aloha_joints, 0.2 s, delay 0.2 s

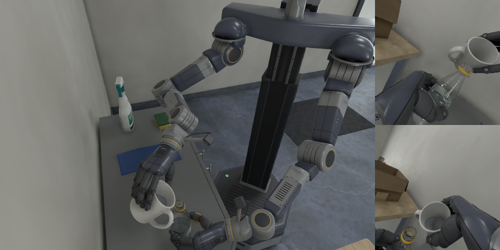R joints 36 64 -71 84 13 -48 60, 711 -152 241, 56 13 -82, 83 -8 56, 71, tips 15 7 125, 21 95 126, 4 92 125, -12 90 121, -27 92 108. L joints -4 54 -30 25 111 -42 -17, 681 -102 103, -13 -95 -29, -99 14 0, 56, tips 15 -9 125, 21 -80 125, 4 -80 126, -12 -79 121, -27 -78 109. Torso joints 579. Camera 1010 103 811, -68 -37 -64, -47 88 -1
[-0.065, 0.938, -0.532, 0.430, 1.935, -0.732, -0.304, 0.58, 0.015, -0.009, 0.125, 0.021, -0.080, 0.125, 0.004, -0.080, 0.126, -0.012, -0.079, 0.121, -0.027, -0.078, 0.109, 0.626, 1.125, -1.238, 1.459, 0.221, -0.842, 1.040, 0.74, 0.015, 0.007, 0.125, 0.021, 0.095, 0.126, 0.004, 0.092, 0.125, -0.012, 0.090, 0.121, -0.027, 0.092, 0.108, 0.579]

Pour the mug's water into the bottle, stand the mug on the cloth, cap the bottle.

[-0.064, 0.936, -0.533, 0.434, 1.934, -0.731, -0.302, 0.42, 0.015, -0.021, 0.124, 0.021, -0.078, 0.126, 0.005, -0.073, 0.124, -0.013, -0.078, 0.121, -0.027, -0.077, 0.109, 0.627, 1.126, -1.238, 1.462, 0.220, -0.844, 1.039, 0.59, 0.017, 0.043, 0.119, 0.021, 0.087, 0.128, 0.005, 0.079, 0.124, -0.012, 0.088, 0.122, -0.027, 0.092, 0.109, 0.579]
